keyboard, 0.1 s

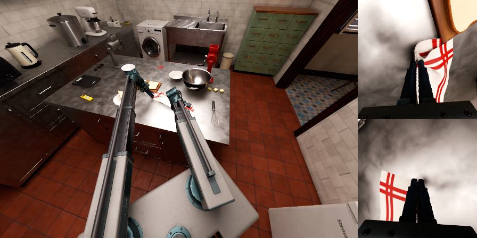R 59 673 582, 39 91 13, -55 34 -76, 2. L -227 674 790, 38 91 13, 55 -34 76, 3. Camera 703, 0 78 62, 100 0 0

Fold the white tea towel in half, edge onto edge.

R> a3 s7 j1 x2 L> a3 r1 s6 z3
